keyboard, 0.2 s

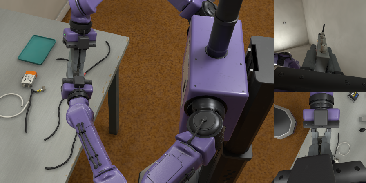R -161 895 824, -11 92 -37, -90 -26 -36, 11. L -180 940 856, -20 1 98, -95 -26 -19, 24. Camera 2049, 3 78 63, 100 -4 0

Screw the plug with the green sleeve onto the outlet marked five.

R> a2 k6 e21 l1 x11 L> x24
